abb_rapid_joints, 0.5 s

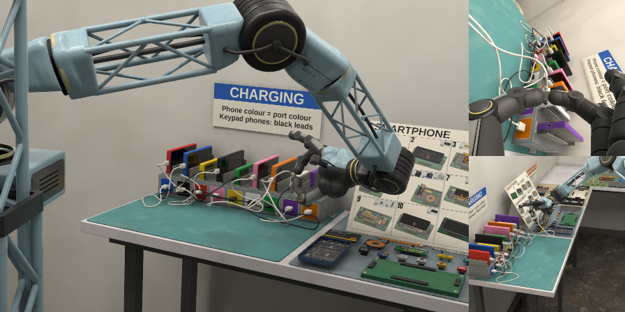R joints 75 71 25 68 45 83 -103, 626 -527 140, 62 74 -24, 50 -14 85, 5, tips 0 -16 158, 30 94 176, 0 12 160, -30 95 176. Torso joints 545. Camera -938 -542 495, 97 10 -20, 12 -99 5
MoveAbsJ [75.0,70.9,24.9,67.7,44.9,83.1,-103.4], vmax, fine, tool0;
g_MoveTo 4.7;
Set_thumb [0.0,-15.9,158.5];
Set_index [30.3,94.3,176.0];
Set_middle [0.0,12.1,159.9];
Set_ring [-30.3,94.7,175.8];
Set_torso [544.7];

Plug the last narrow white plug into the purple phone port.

MoveAbsJ [73.3,84.9,29.1,51.4,49.6,91.1,-124.2], vmax, fine, tool0;
g_MoveTo 0.5;
Set_thumb [0.0,-2.2,149.3];
Set_index [30.3,94.4,175.9];
Set_middle [0.0,-6.9,148.5];
Set_torso [546.2];
